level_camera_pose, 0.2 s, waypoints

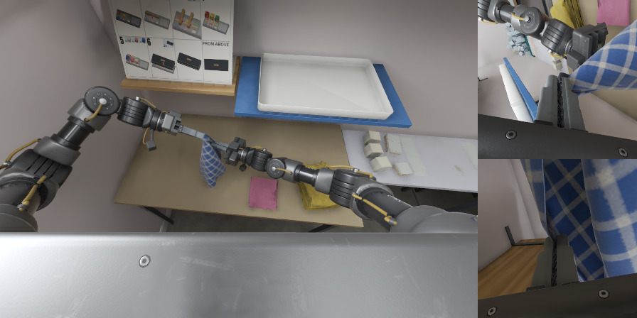R -100 635 436, -91 9 41, -41 1 -91, 2. L -132 500 380, 89 45 -8, -36 79 49, 3. Base. Head 0 60. Camera 1620, 0 87 50, 100 0 0
R475659359409509541459501409002 L467625345589545492464579549003 B500500500 E500500

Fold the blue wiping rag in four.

R476663360410511542458500409004 L467623345589544492465579550005
